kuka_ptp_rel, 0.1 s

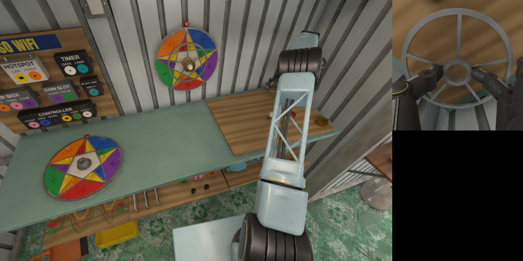R joints 26 60 -21 48 18 75 -102, 807 -507 74, 0 0 -100, 50 86 0, 49, tips 0 -38 176, 30 107 171, 0 34 178, -30 106 171. Torso joints 334. Base. Camera 18 188 723, 65 -12 -75, -19 -98 0

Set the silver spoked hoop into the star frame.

PTP_REL {A1 -1.94, A2 -2.79, A3 -0.43, A4 4.66, A5 -0.11, A6 -1.66, A7 0.35}
GRIP(34.5)
SET_index({index_x 0.0, index_y 3.3, index_z -1.6})
SET_ring({ring_x 0.0, ring_y -1.4, ring_z 0.5})
